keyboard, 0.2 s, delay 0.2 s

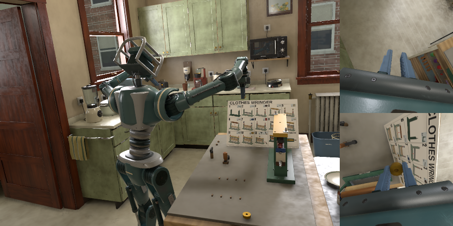R 417 329 1640, 0 100 0, 36 0 93, 27. L -133 269 2171, 55 76 35, 53 0 -85, 20. Base. Camera 655, -2 23 97, 100 10 0

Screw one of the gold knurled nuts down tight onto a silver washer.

R> d30 f2 s47 x4
